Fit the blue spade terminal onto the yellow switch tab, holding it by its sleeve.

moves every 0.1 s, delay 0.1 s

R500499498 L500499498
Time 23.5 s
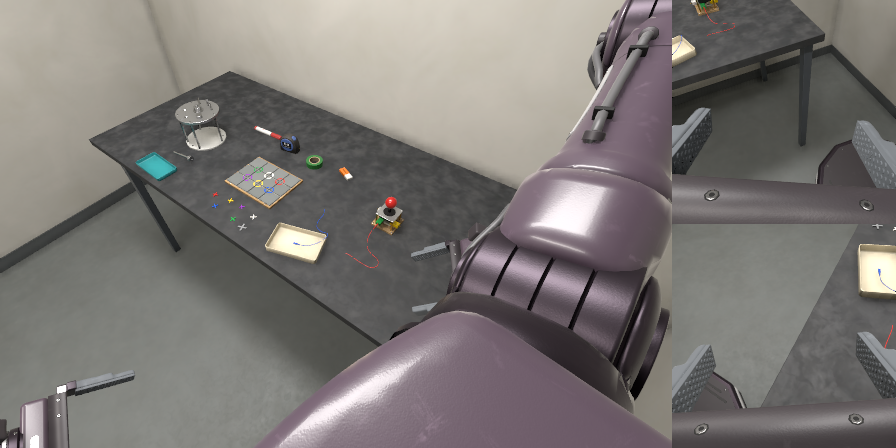C550 R540646338420559511512498599110e580532334 L428645280576548544544512411110e387560187

R500502499 L500502498
R500508499e500509500 L500509499e500510502
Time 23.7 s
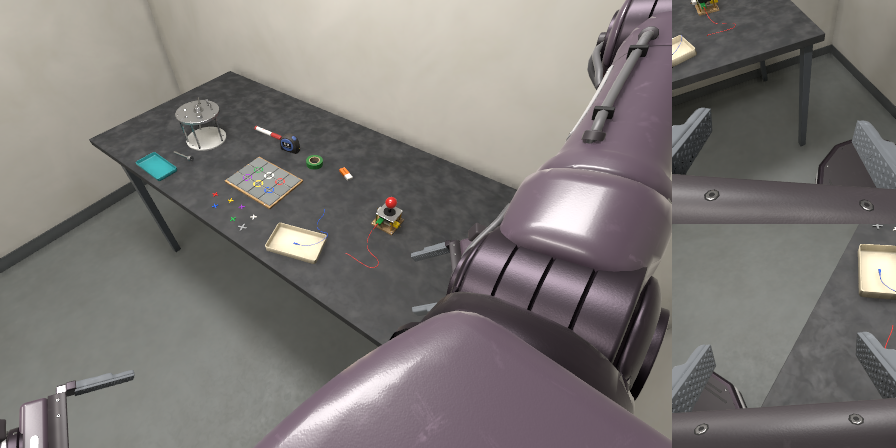C550 R540646338420559511512498599110e580532334 L428645280576548544544512411110e387560187

R500516499e499516500 L501517499e500518501
R500522498e500522500 L501522499e500523501
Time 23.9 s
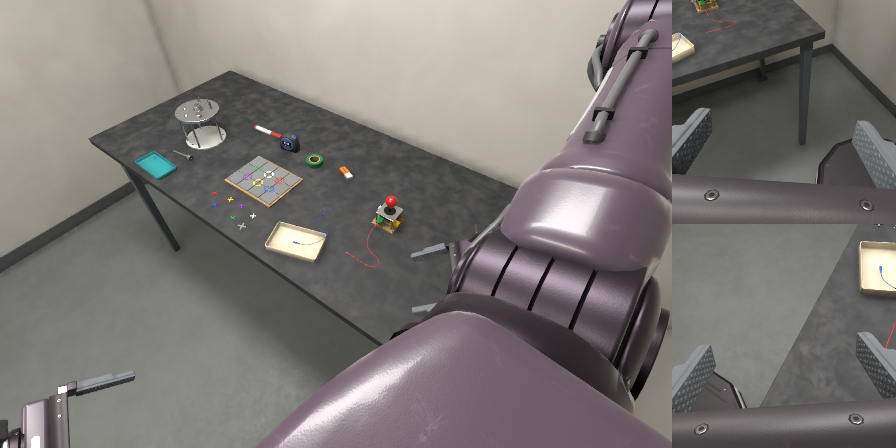C550 R540647338420559511512498599110e580532334 L428646280576548544544512411110e387559188

R500525498e502525500 L500525499e500524502
R500524499e501524500 L500524498e500523503
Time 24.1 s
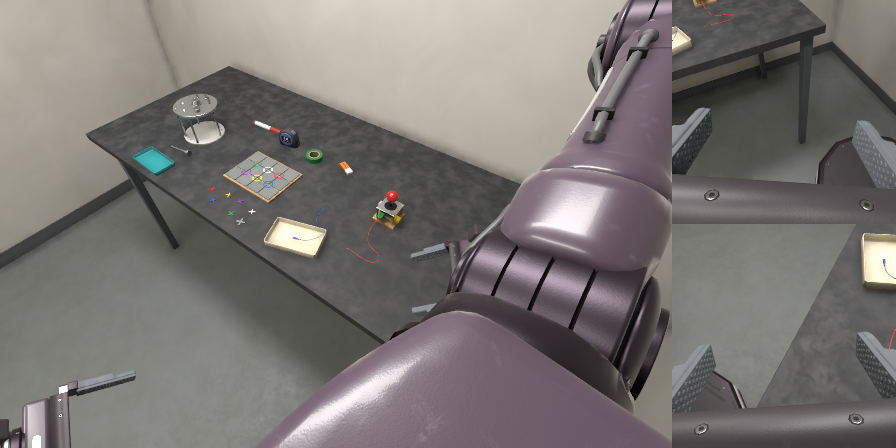C550 R540647338420559511512498599110e580532334 L428646280576548544544512411110e387560188

R500521499e500521500 L500521498e500522501
R501519498e499519500 L500519499e500521500
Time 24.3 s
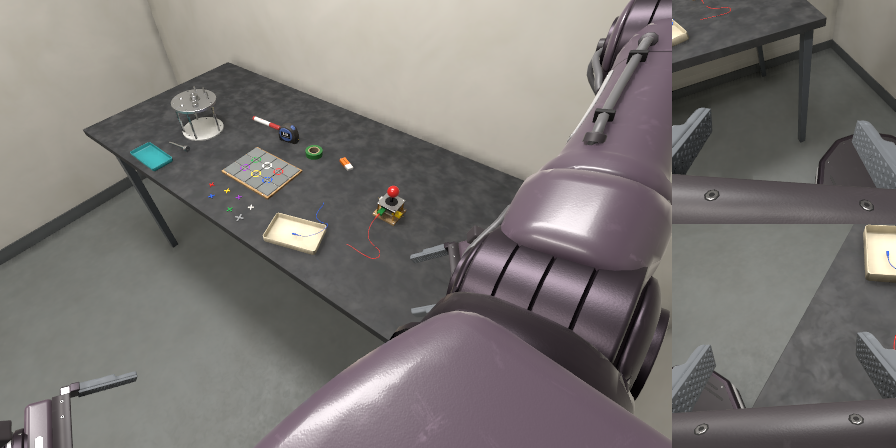C550 R540648338420559511512498599110e581533334 L428647280576548544544512411110e387560188

R500516498e498517500 L500516498e500519499
R500509498e497510500 L500509498e500513499
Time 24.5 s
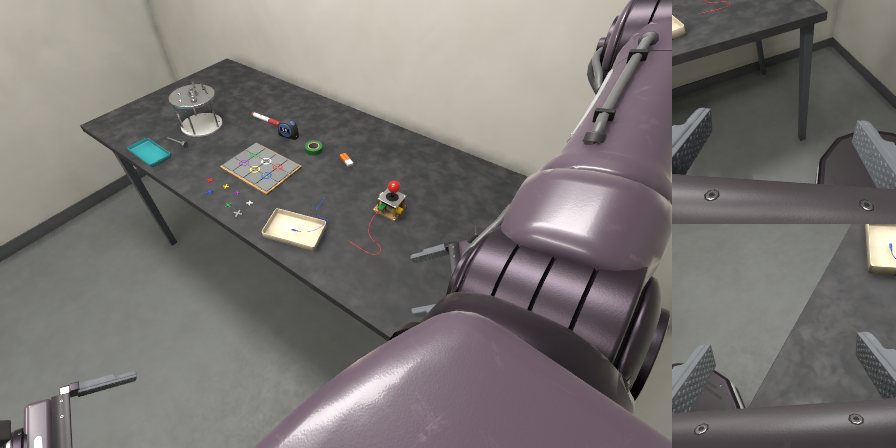C550 R540648338420559511512498599110e581532334 L428647280576548544544512411110e387560188

hold
hold
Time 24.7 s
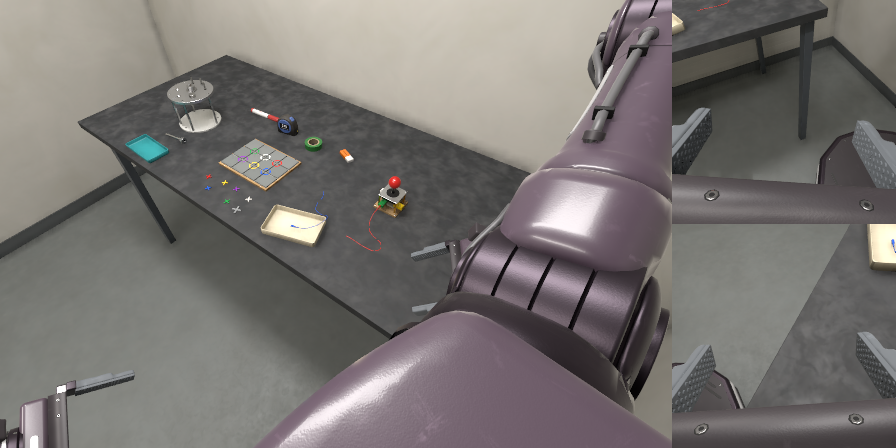C550 R540646338420559511512498599110e580532334 L428645280576548544544512411110e387560187

R500499499 L500500499
hold
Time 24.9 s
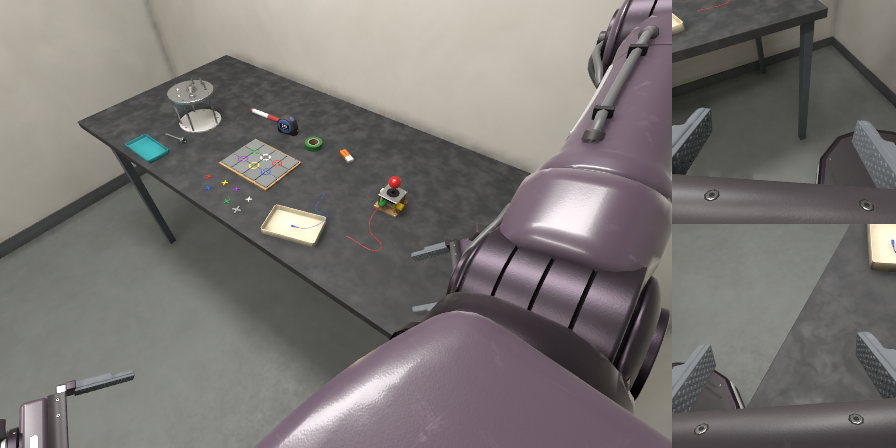C550 R540646338420559511512498599110e580532334 L428645280576548544544512411110e387560187

hold
R492501507500501499460
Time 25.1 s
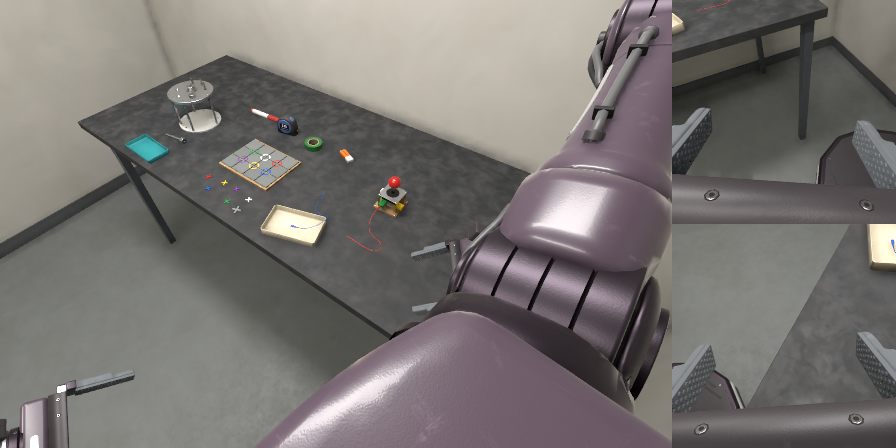C550 R540646338420559511512498599110e580532334 L428645280576548544544512411110e387560187

R484503517500502499460
R475505526500502498460
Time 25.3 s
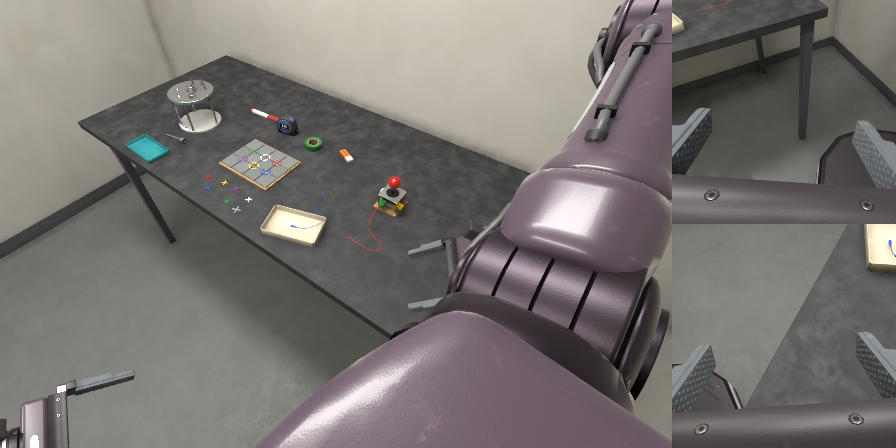C550 R538647340420559512513498599110e580532334 L428645280576548544544512411110e387560188

R468507534499503497500
R465508537499504497500
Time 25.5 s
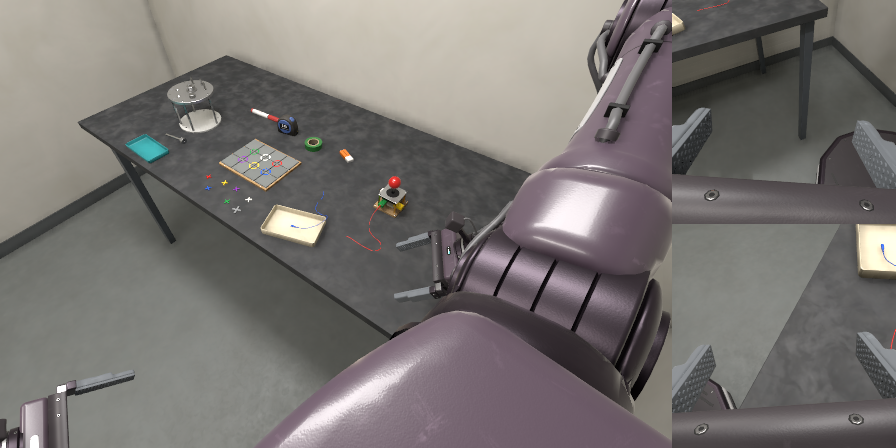C550 R531648347421561513515498599109e580531334 L428645280576548544544512411110e387560188

R465508537499504497460
R466508537499504497460
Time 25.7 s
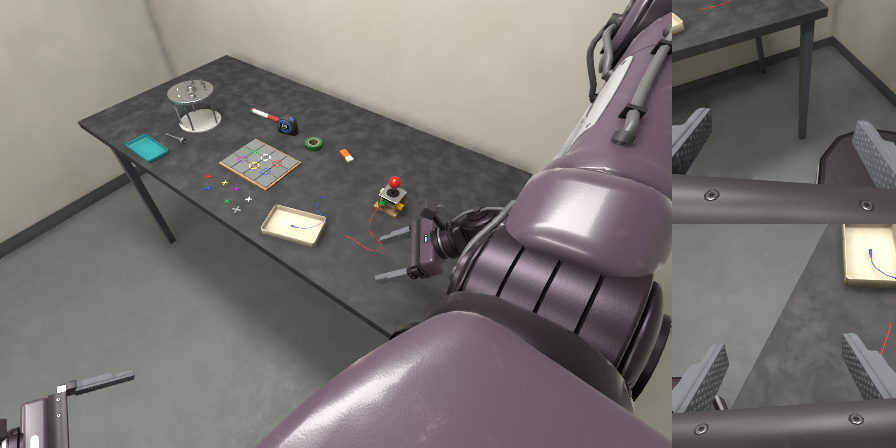C550 R523650356423562514518499598081e580532333 L428645280576548544544512411110e387560187

R466508537500504497460
R466509536500503497462
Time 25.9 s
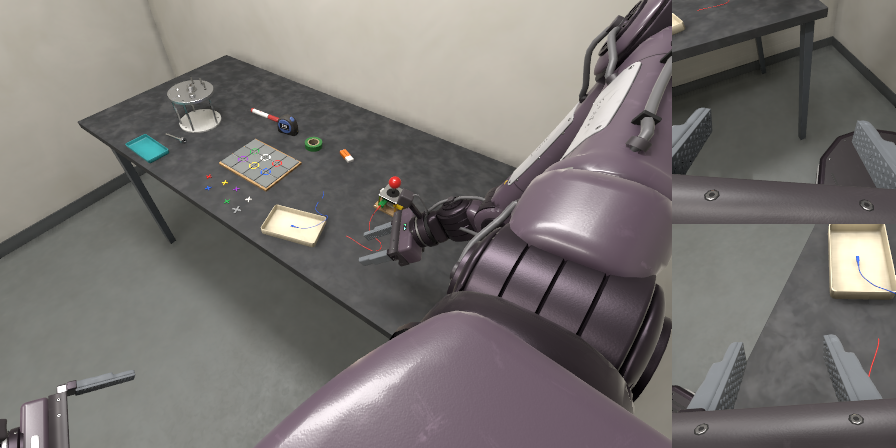C550 R516652365425564516520500598052e581534334 L428645280576548544544512411110e387560187

R466510536500503497500
R466512536499504497500
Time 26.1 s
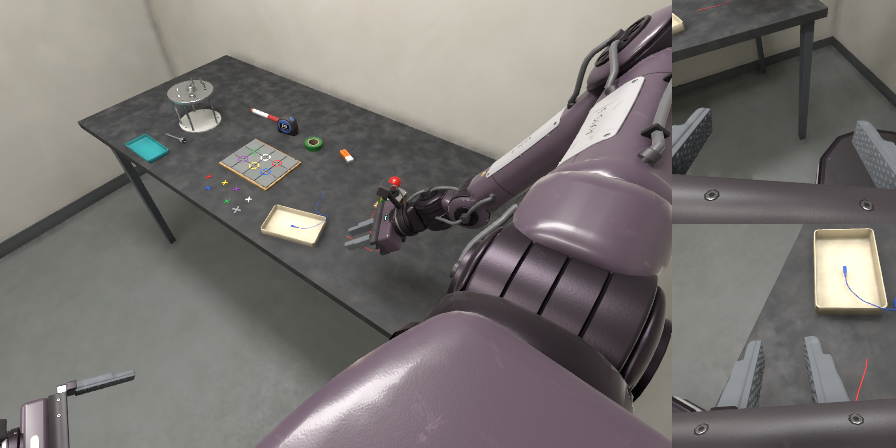C550 R508655373426565517523499597024e583540334 L428645280576548544544512411110e387560187

R466513535499504497500
R467515535500504497500
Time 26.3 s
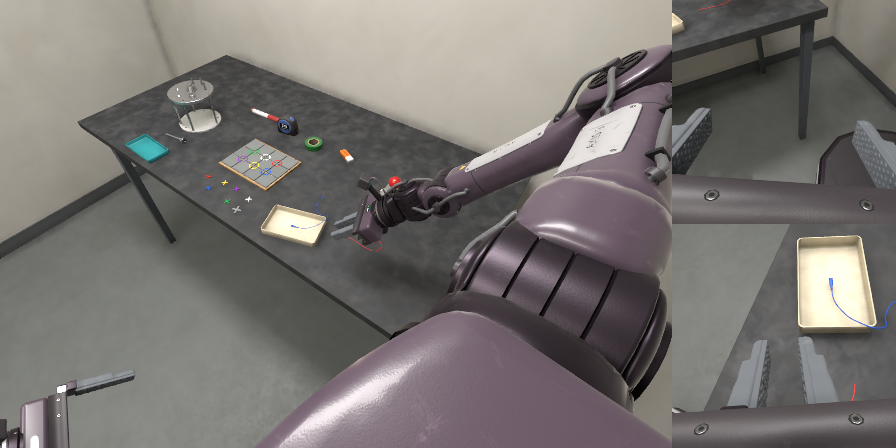C550 R500658381428567519526500597022e584549334 L428645280576548544544512411110e387560187

R467516534500504497500
R467520531499503497500
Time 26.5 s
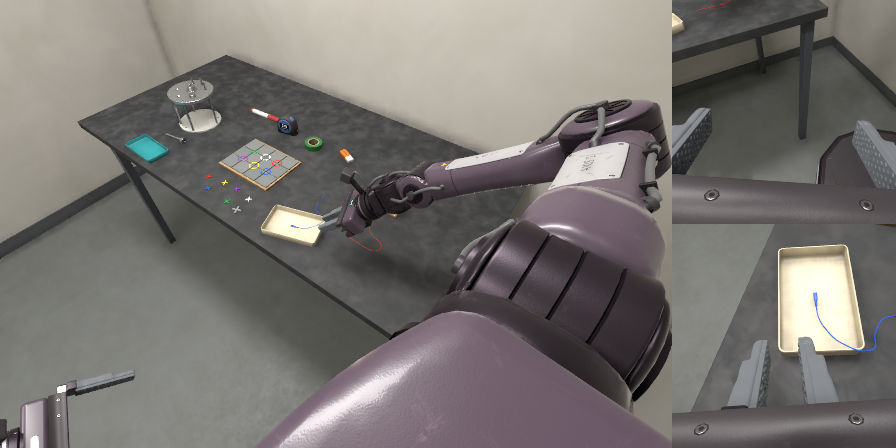C550 R492662390430568521528500596022e585562333 L428645280576548544544512411110e387560187

R468523528499502498500
R473523521500502498500
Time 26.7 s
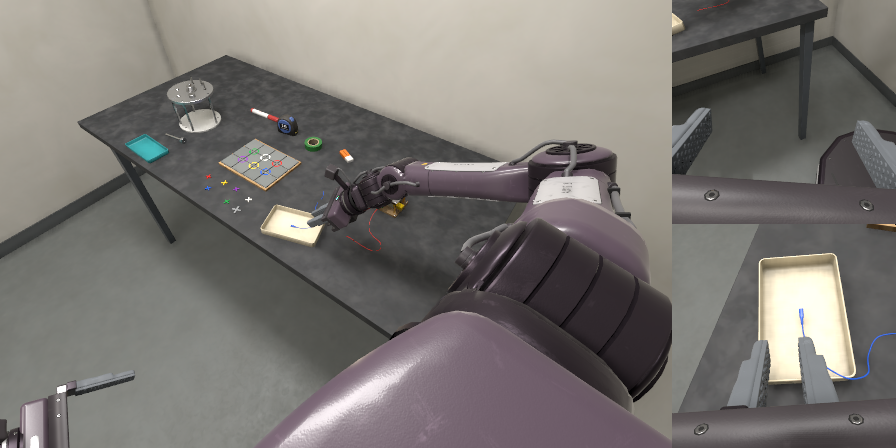C550 R484667397431569522530500595022e579577333 L428645280576548544544512411110e387560187

R481521513500502498500
R490517507
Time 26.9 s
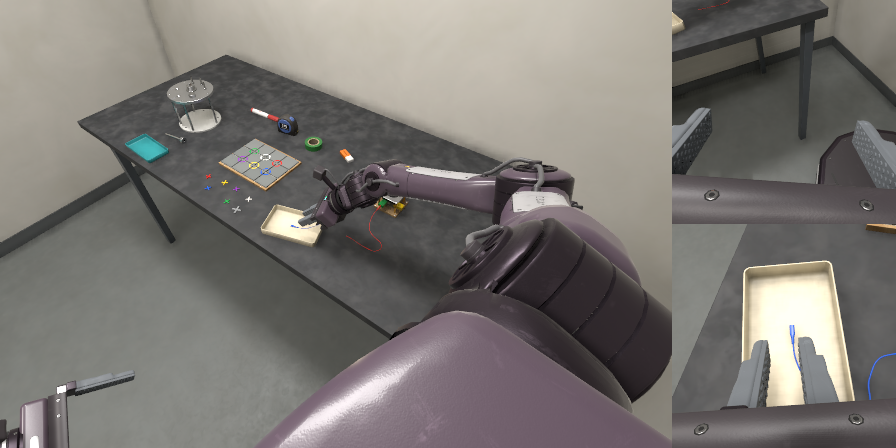C550 R479672401432570522531500595022e571586334 L428645280576548544544512411110e387560187

R495511502
R499505499
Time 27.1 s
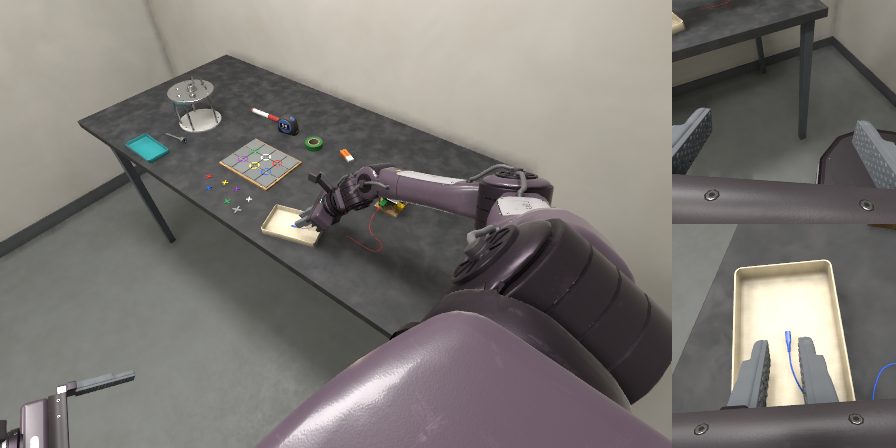C550 R477676403433571523532500595022e567589334 L429645280576548544544512411110e387560187

R500501499
hold
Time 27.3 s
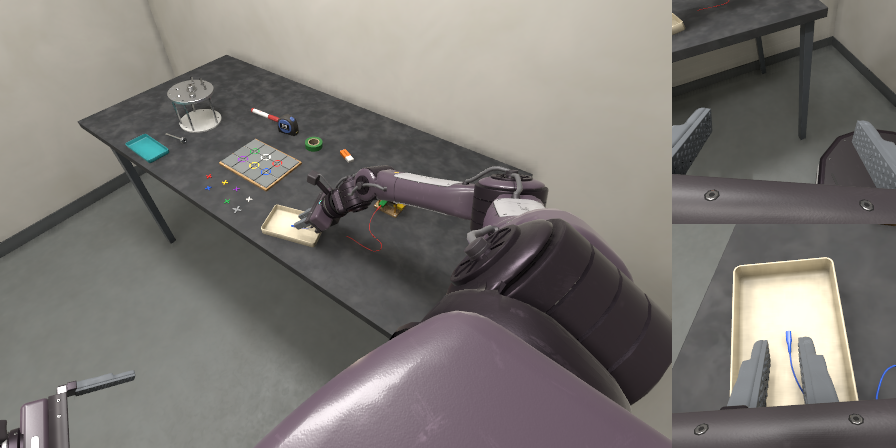C550 R477677403433571523532500595022e565590335 L429645280576548544544512411110e387560187

hold
hold
hold
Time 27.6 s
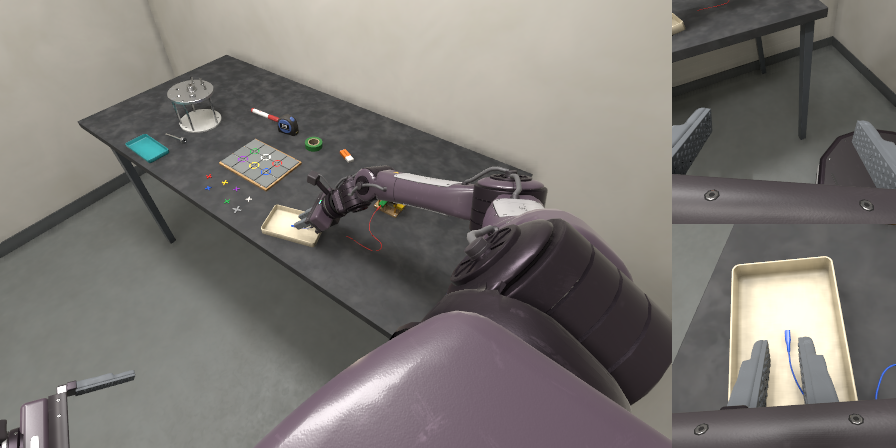C550 R477677403433571523532500595022e565591334 L429645280576548544544512411110e387560187

R501498498
R501497497
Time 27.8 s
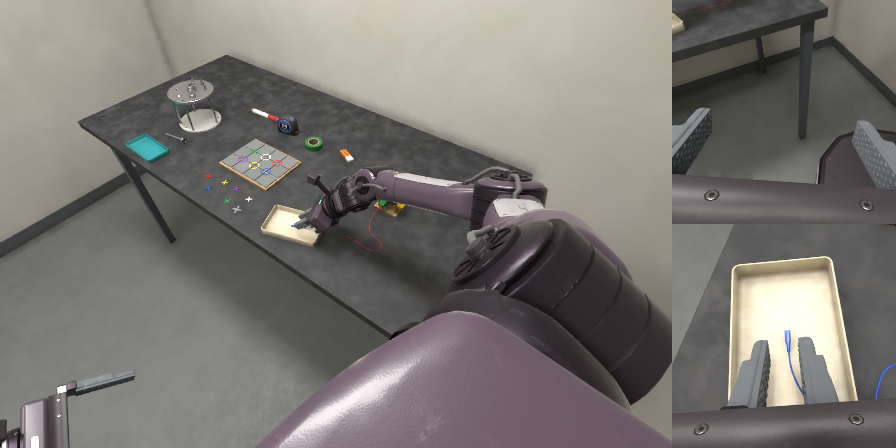C550 R477677403433571523532500595022e565591334 L429645280576548544544512411110e387560187

hold
hold
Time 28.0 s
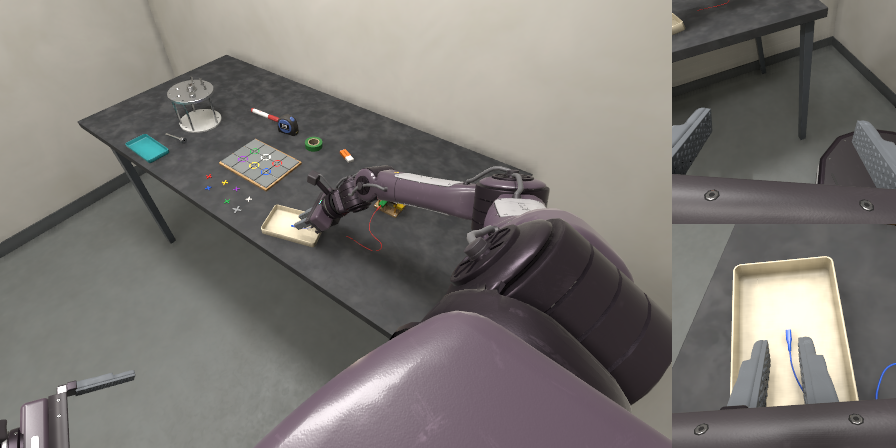C550 R477676403433571523532500595022e565590334 L429645280576548544544512411110e387560187

hold
R497500500500500500492
R494502502
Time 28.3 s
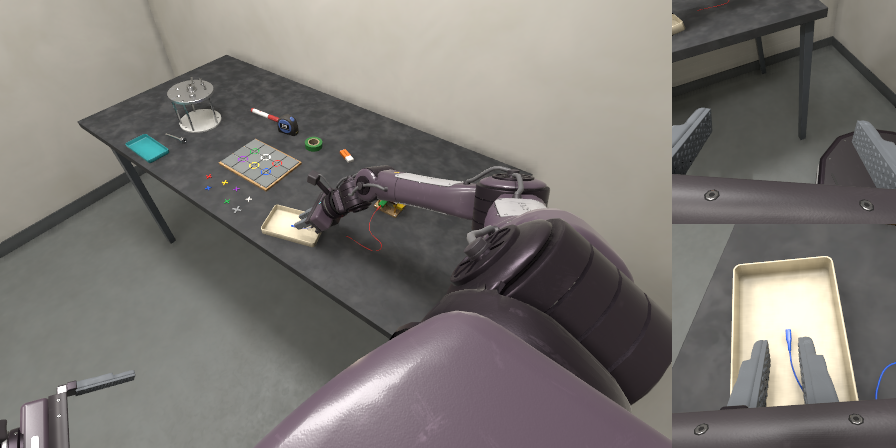C550 R477676403433571523532500595022e565590334 L429645280576548544544512411110e387560187

R492504503
R491505503
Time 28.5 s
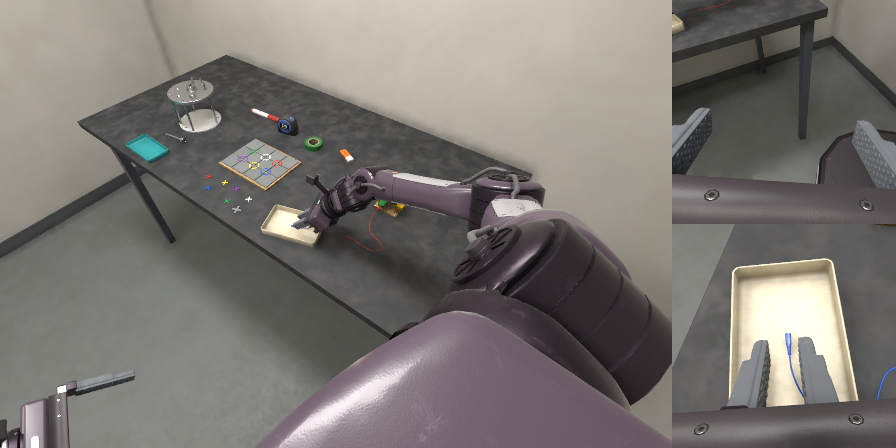C550 R476677404433571523532500595022e563591335 L428645280576548544544512411110e387560187

R492506503
R493506503
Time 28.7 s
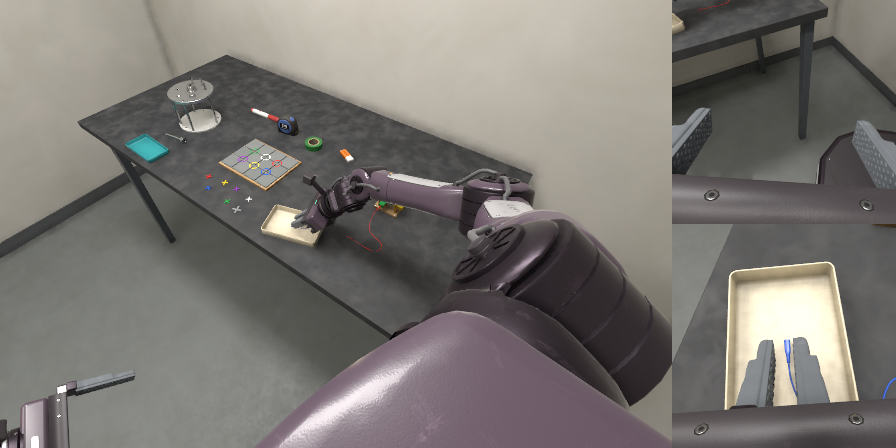C550 R474679405433571523532500595014e561592335 L428645280576548544544512411110e387560187

R495506501
R497505499
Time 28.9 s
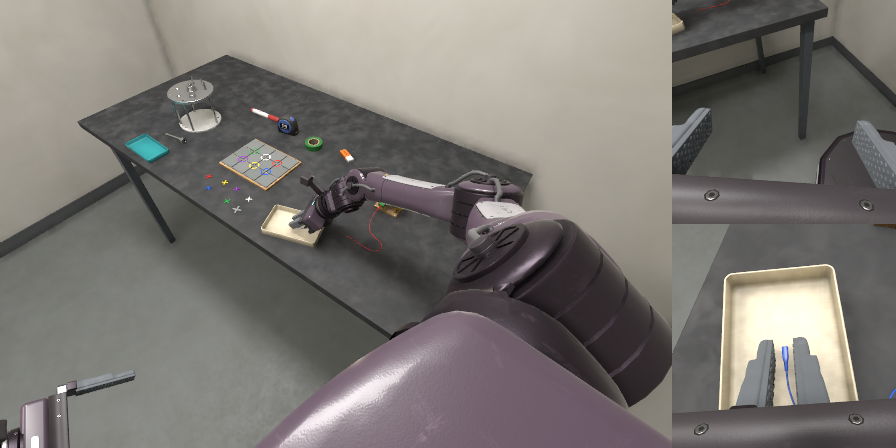C550 R472680406433571523532500595014e558594335 L429645280576548544544512411110e387560187

R499503499
R500501499
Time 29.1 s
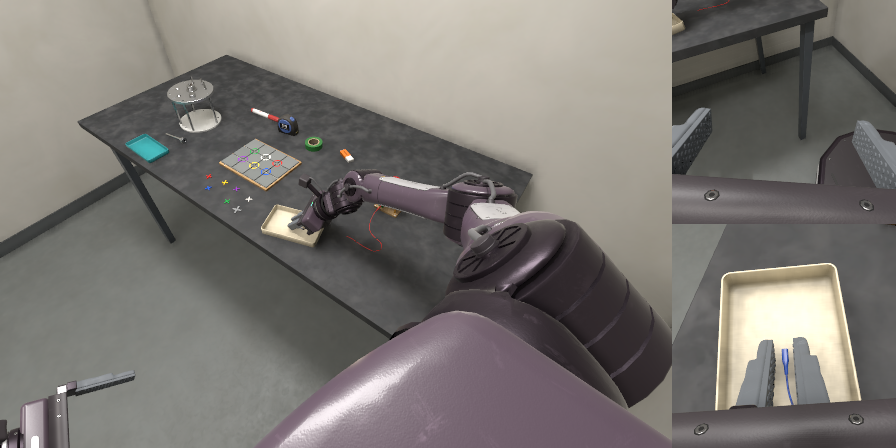C550 R471682406433571523532500595014e556594335 L429645280576548544544512411110e387560187

hold
R501499499
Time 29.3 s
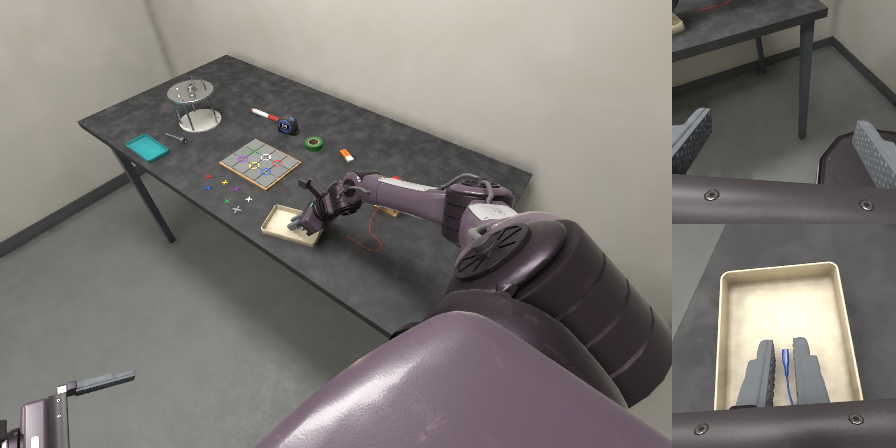C550 R471682406433571523532500595014e555595335 L429645280576548544544512411110e387560187

R501499499500500500486
hold
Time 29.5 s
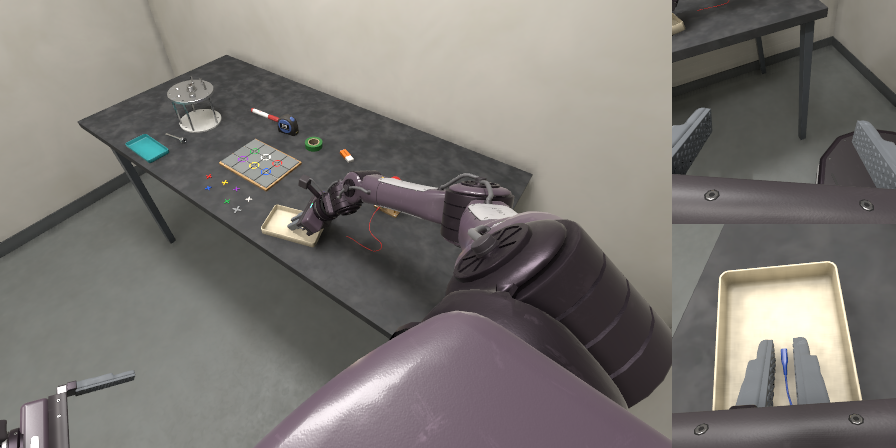C550 R471682406433571523532500595014e555595335 L429645280576548544544512411110e387560187

R500499498
hold
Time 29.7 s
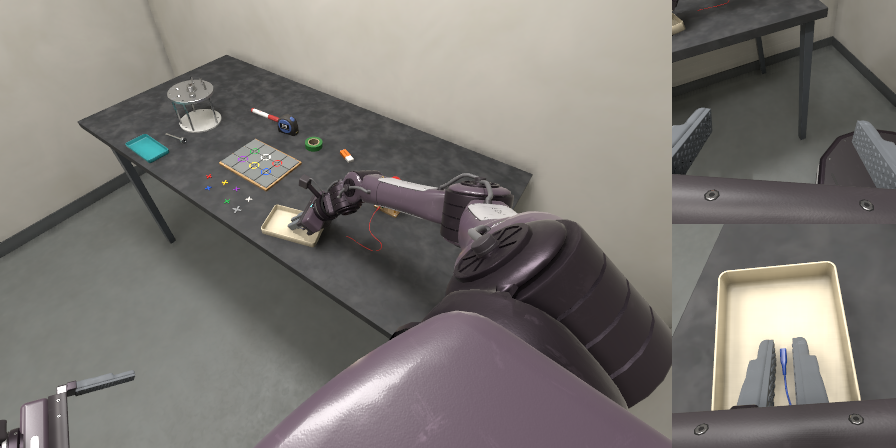C550 R471682406433571523532500595006e555595335 L429645280576548544544512411110e387560187

hold
hold
hold
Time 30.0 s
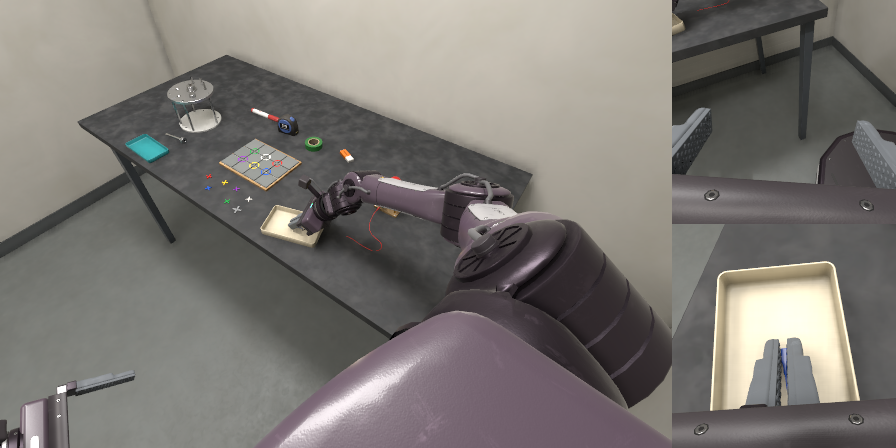C550 R471682406433571523532500595004e555595335 L429645280576548544544512411110e387560187

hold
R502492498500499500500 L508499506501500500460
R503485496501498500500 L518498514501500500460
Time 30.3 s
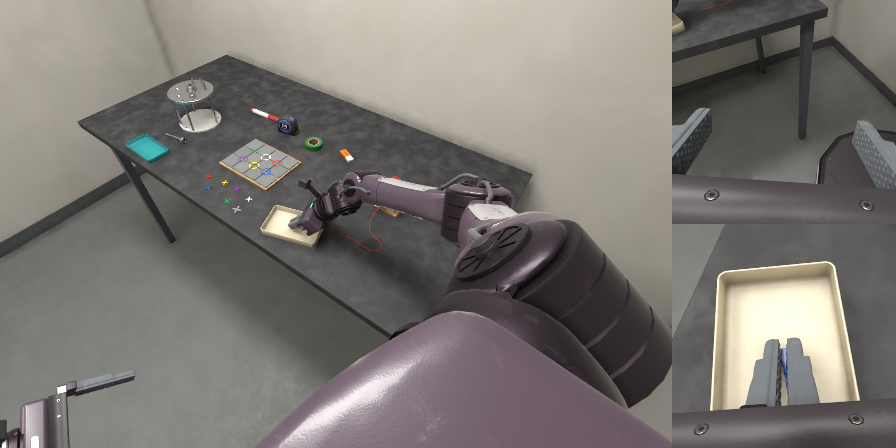C550 R471682406433571522532500595004e555595335 L429645280576548544544512411110e387560187

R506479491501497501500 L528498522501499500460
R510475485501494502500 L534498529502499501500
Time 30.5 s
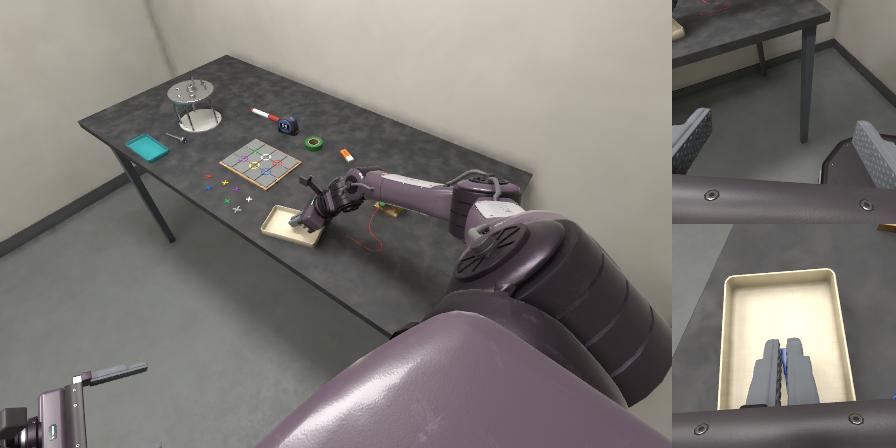C550 R472678405433571522530499595004e558593336 L434645284576547545544513411103e387561189

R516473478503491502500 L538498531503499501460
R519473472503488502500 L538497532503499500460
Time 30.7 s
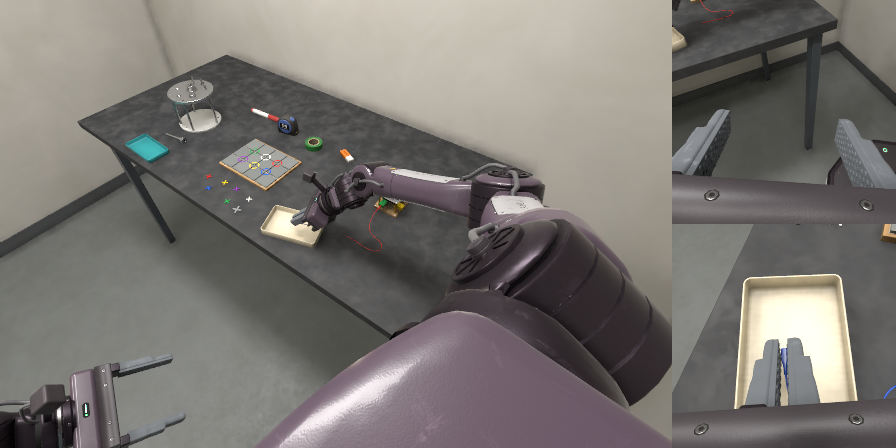C550 R475673401431569519525498597005e564590335 L442645292576547546544515412074e388564194

R522475467503486502500 L537498531502499500460
R523477466504486502500 L536498531502499500460
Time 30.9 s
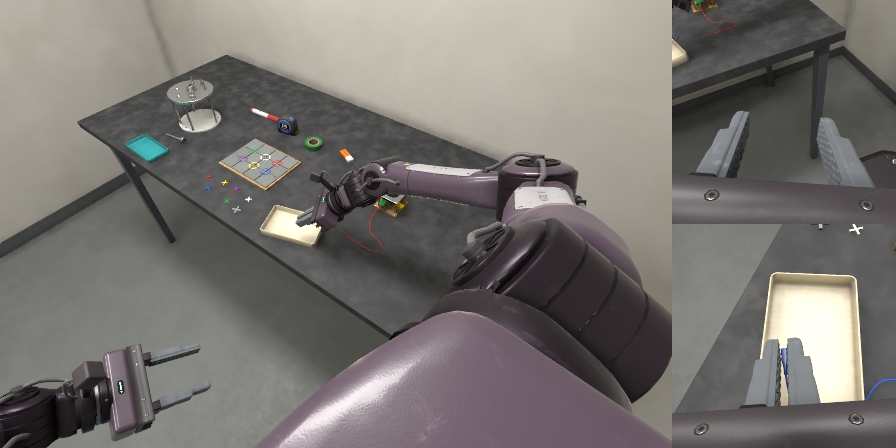C550 R479667395428568514516496599005e572584335 L450645299576546547545516412045e388567200

R524480465504485502500 L536499531502499500500
R524482465504485503500 L536499530502499501500
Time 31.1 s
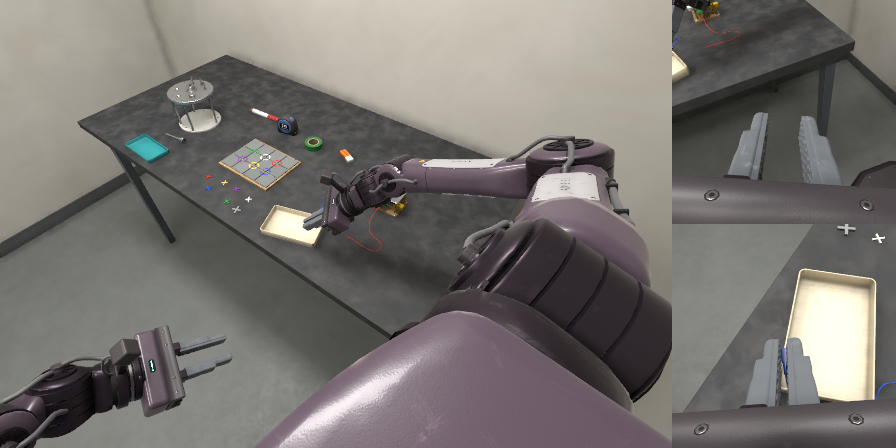C550 R484662387426567509505493600005e579576334 L459644306575545548545517412017e390570207

R525483464504485503500 L537499530502499501500
R526484463504485502500 L537500531502499500500
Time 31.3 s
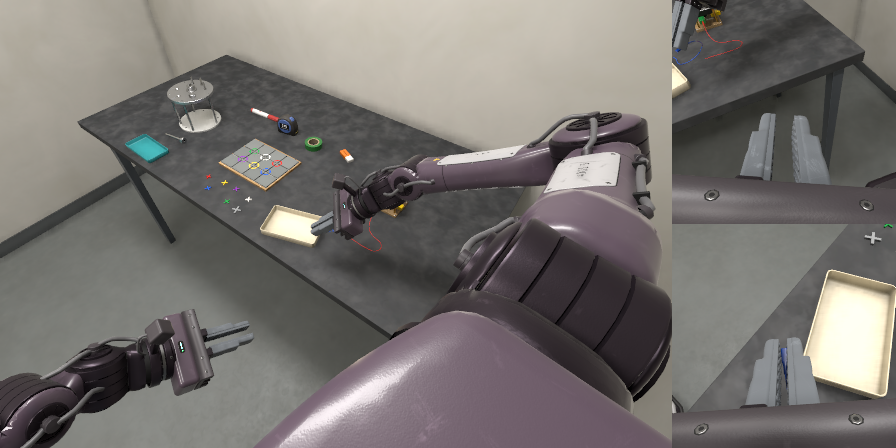C550 R490659380424565502494490599004e583567333 L467644313575545549545518413013e392573214

R526485463504484502500 L537500531502499500500
R525486463504484503500 L537501530502499500500
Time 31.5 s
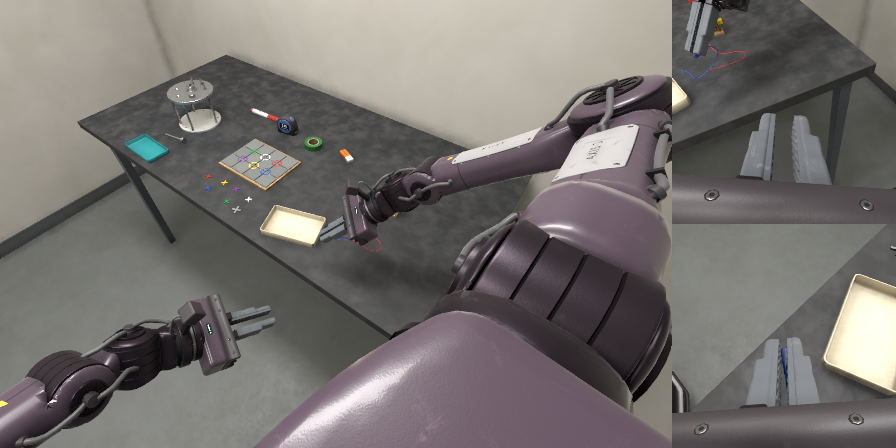C550 R495655372424564495483486598004e585556333 L475645321575544549546519413013e396576221

R526487463504484503500 L537502530502499500500
R526489464504485503500 L537502530502499501500
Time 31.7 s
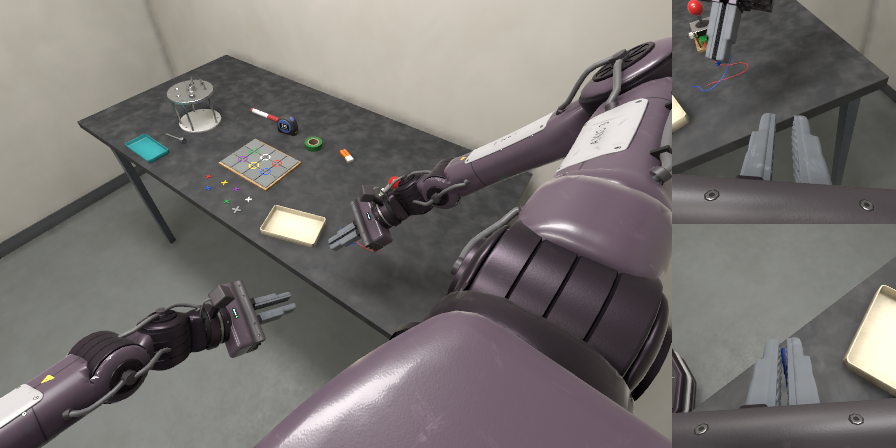C550 R501653363423563488471483594004e584547334 L484645328575543550546520414013e401579229

R523491469503487502500 L537504529502499501500
R518494475503490502500 L536505529
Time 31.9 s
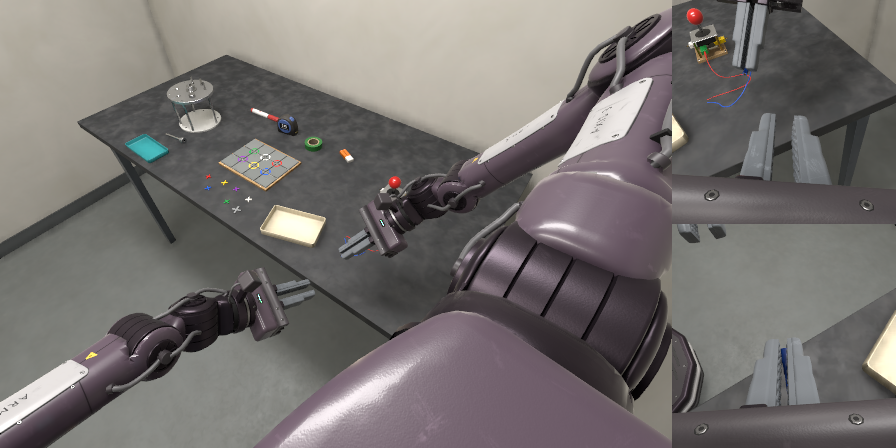C550 R507650356424562481461479590004e583540333 L492646335574543551547522414013e407581236

R512496483502493501500 L530505524501500500500
R508497488501495501500 L523505517
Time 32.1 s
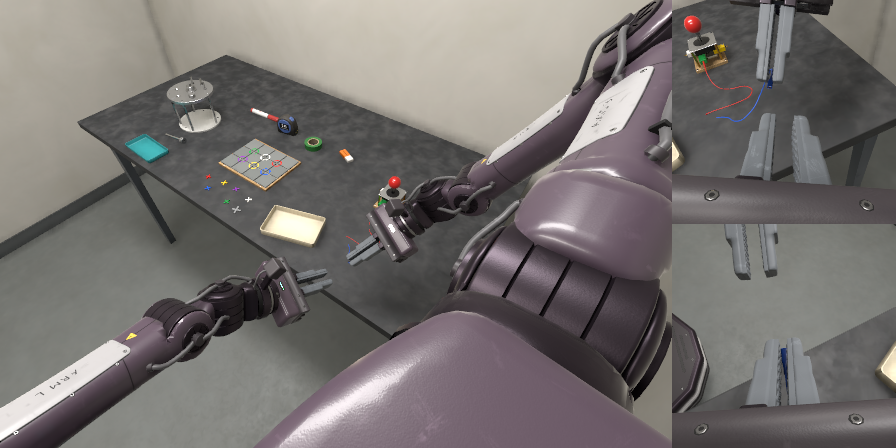C550 R510649351425562478455477587004e582536333 L500647342574543552547522414013e415584242

R504498493 L516505511
R501499497500499500500 L510504506501499501500
